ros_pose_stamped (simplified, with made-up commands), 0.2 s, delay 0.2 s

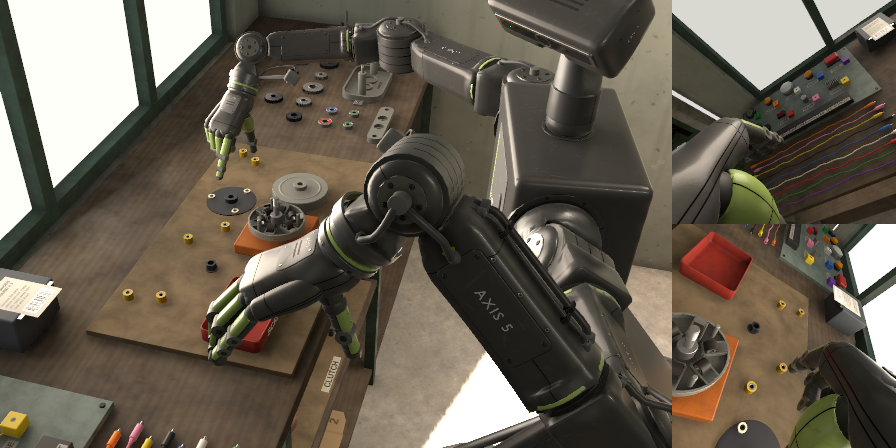R 579 -360 143, -1 -1 -100, 38 92 -1, 71, tips 15 -11 123, 15 106 123, 6 43 74, -10 41 66, -21 39 60. L 327 440 457, 0 0 -100, -100 0 0, 96, tips 15 12 123, 21 -106 124, 4 -106 125, -13 -107 122, -28 -104 102. Base. Camera 227 951 976, 9 -80 -59, -99 -12 1
right_pose: {position: {x: 0.5787, y: -0.3598, z: 0.1432}, orientation: {x: -0.196, y: -0.981, z: 0.005, w: 0.002}}
right_gripper: {position: 0.0707}
right_thumb: {thumb_x: 0.0154, thumb_y: -0.0110, thumb_z: 0.1230}
right_index: {index_x: 0.0153, index_y: 0.1060, index_z: 0.1235}
right_middle: {middle_x: 0.0063, middle_y: 0.0435, middle_z: 0.0744}
right_ring: {ring_x: -0.0097, ring_y: 0.0406, ring_z: 0.0662}
right_little: {little_x: -0.0214, little_y: 0.0392, little_z: 0.0597}
left_pose: {position: {x: 0.3268, y: 0.4401, z: 0.4567}, orientation: {x: 0.707, y: -0.707, z: 0.000, w: 0.001}}
left_gripper: {position: 0.0960}
left_thumb: {thumb_x: 0.0150, thumb_y: 0.0120, thumb_z: 0.1231}
left_index: {index_x: 0.0211, index_y: -0.1056, index_z: 0.1242}
left_middle: {middle_x: 0.0040, middle_y: -0.1062, middle_z: 0.1253}
left_ring: {ring_x: -0.0126, ring_y: -0.1069, ring_z: 0.1215}
left_little: {little_x: -0.0281, little_y: -0.1044, little_z: 0.1022}
base: {forward: 0.0000, left: 0.0000, turn_left: 0.000}

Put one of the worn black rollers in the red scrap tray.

right_pose: {position: {x: 0.5744, y: -0.3554, z: 0.1436}, orientation: {x: -0.185, y: -0.983, z: 0.005, w: 0.003}}
right_gripper: {position: 0.0431}
right_thumb: {thumb_x: 0.0150, thumb_y: 0.0098, thumb_z: 0.1243}
right_index: {index_x: 0.0148, index_y: 0.0861, index_z: 0.1257}
right_middle: {middle_x: 0.0063, middle_y: 0.0434, middle_z: 0.0739}
right_ring: {ring_x: -0.0097, ring_y: 0.0406, ring_z: 0.0663}
right_little: {little_x: -0.0212, little_y: 0.0392, little_z: 0.0601}
left_pose: {position: {x: 0.3269, y: 0.4402, z: 0.4566}, orientation: {x: 0.707, y: -0.707, z: 0.000, w: 0.001}}
base: {forward: -0.0001, left: -0.0002, turn_left: 0.000}
